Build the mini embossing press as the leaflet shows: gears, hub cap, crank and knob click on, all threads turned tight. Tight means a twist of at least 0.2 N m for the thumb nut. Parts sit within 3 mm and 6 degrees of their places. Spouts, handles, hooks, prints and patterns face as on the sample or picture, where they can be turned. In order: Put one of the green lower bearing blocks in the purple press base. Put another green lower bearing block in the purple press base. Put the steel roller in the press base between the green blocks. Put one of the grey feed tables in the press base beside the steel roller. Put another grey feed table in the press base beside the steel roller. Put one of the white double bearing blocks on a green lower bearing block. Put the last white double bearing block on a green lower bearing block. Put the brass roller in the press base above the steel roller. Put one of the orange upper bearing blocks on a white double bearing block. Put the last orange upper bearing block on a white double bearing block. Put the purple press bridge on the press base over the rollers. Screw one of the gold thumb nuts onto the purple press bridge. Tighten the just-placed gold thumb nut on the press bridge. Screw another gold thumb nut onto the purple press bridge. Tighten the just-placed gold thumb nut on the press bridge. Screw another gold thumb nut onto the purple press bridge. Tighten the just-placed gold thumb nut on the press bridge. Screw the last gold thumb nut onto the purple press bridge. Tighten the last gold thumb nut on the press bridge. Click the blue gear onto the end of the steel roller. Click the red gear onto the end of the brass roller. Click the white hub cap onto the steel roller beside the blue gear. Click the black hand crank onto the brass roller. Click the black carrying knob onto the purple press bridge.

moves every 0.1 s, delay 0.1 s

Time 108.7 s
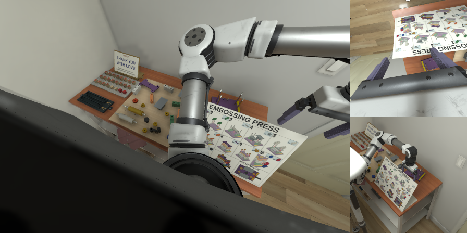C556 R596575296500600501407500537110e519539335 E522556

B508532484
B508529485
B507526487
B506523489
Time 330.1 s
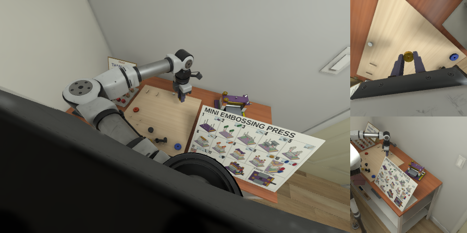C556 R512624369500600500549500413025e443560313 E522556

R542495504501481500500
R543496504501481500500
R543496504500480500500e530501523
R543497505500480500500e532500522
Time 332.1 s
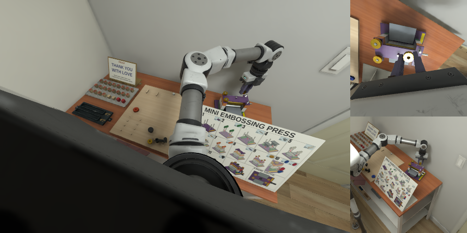C556 R602620379500600500595500532025e521558341 E522556

R510501502
hold
R500500500500500500500
R500500500
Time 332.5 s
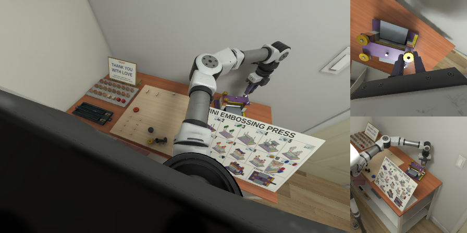C556 R608621380500600501592499539025e527559340 E522556

hold
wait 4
R500503500
R501506500501500500500
R501507500
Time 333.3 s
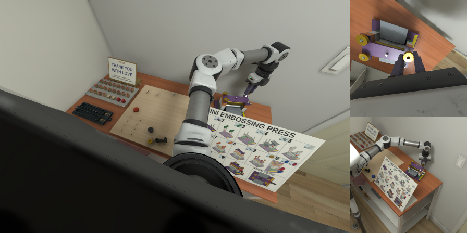C556 R608622380500600501592499539025e527560340 E522556

R500505500
R500505500
R500506500
R500508500
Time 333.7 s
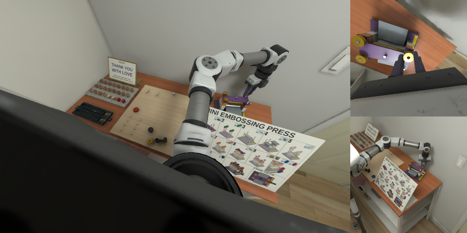C556 R608624380500600501592499539025e527561340 E522556

R500507500
R500504500
hold
R500501500
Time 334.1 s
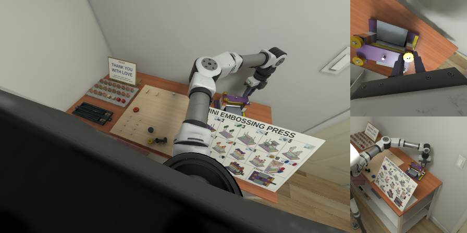C556 R608626380500600501592499539025e527562340 E522556

hold
R500501500500504500500
R500501500500523500500
R500501500500544500500
R500501500500555500500
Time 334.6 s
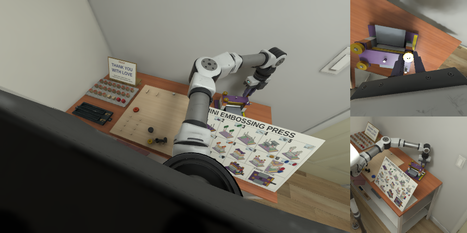C556 R608626380500600502598499519024e527562340 E522556

R500501500500557501500
R500501500500557501500
R500501500500558501500
R501501500500558501500
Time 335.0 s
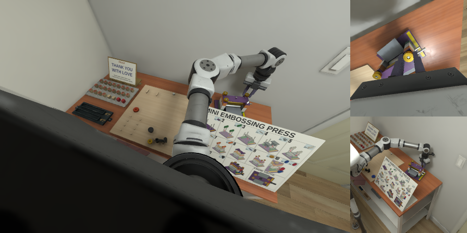C556 R608627380501600502582500442024e526563340 E522556

R501501500500558501500
R501501500500558501500
R501501500500558501500
R501500499500558501500
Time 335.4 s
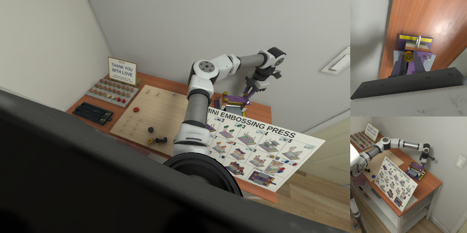C556 R608627380501600501513501401024e526565340 E522556

R501500499501558501500
R501500499501558501500
R501500499500558501500
R501500499500558501500
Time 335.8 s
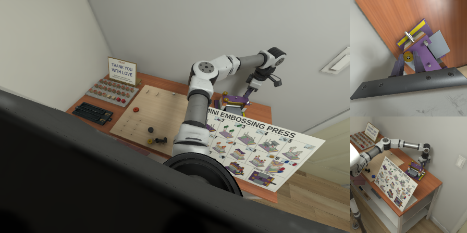C556 R608627380500600502436502423024e526566340 E522556

R501500498500558501500
R501500498500558501500
R501500498500559501500
R500500498500559501500
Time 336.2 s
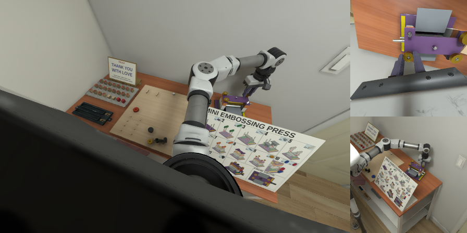C556 R608627380501600502400501494024e526566340 E522556

R500500498500558501500
R500500498500558501500
R500500498500554502500
R500500498500535502500
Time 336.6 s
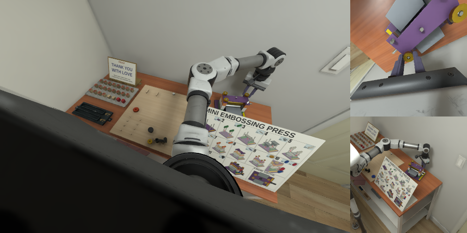C556 R608627380502600502428500569024e525567341 E522556

R500500498500514501500
R500500499500503501500
hold
hold
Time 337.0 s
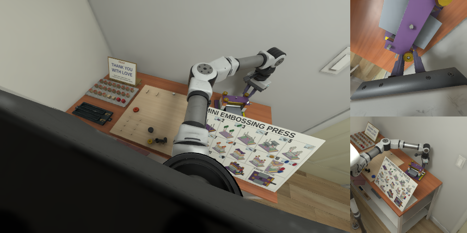C556 R608627380501600502444499583024e526567341 E522556

R500500499500499501510
R500500499500499501509
hold
R500500499500500501500
R499500500500497501500
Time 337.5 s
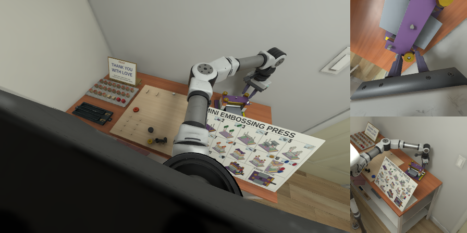C556 R608627380501600502444499583033e526567341 E522556

R499500500500478500500
R500500500500458499500
R500500500500447499500
R500500500500445500500
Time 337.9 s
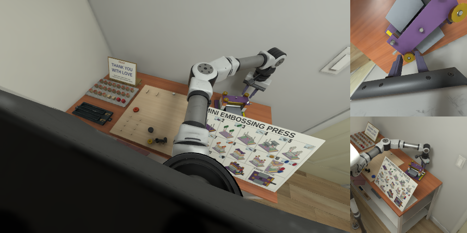C556 R608627380501600502417500556033e526567341 E522556

R500500500500445500500
R500500500500445499500
R500500500500444499500
R500500500500444499500
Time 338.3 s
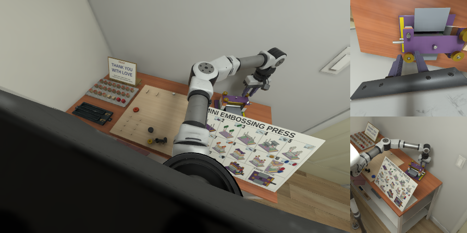C556 R608627380501600502402501481033e526566341 E522556

R500500500500445499500
R500500500500445499500
R500499500500445500500e502501500
R500500500500445500500
